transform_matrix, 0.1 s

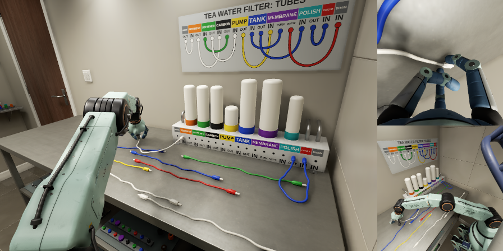R 614 488 12, 36 32 -88, 65 59 48, 31, tips 0 29 103, 18 10 147, -18 10 147. Base. Camera -52 -248 430, 80 49 -35, 50 -86 -6
matrix: -0.668 0.650 0.362 0.614 0.744 0.586 0.321 0.488 -0.003 0.484 -0.875 0.012; gripper: 0.031; thumb: 0.000 0.029 0.103; index: 0.018 0.010 0.147; middle: -0.018 0.010 0.147
base: 0.000 0.000 0.000

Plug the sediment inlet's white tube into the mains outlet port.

matrix: -0.668 0.650 0.363 0.614 0.744 0.586 0.322 0.488 -0.004 0.485 -0.875 0.013; gripper: 0.009; index: 0.000 0.000 0.139; middle: -0.001 0.000 0.139
